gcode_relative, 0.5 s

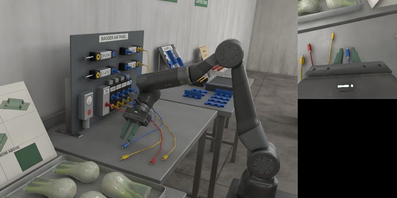R 575 173 44, 10 70 -71, 99 -14 0, 25. Base. Camera 52 1123 538, 40 -87 -29, -90 -43 6

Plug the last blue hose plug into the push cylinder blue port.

G91 G1 X-0.7 Y-1.4 Z-24.2 A0.0 B0.1 C-0.5 S25.0
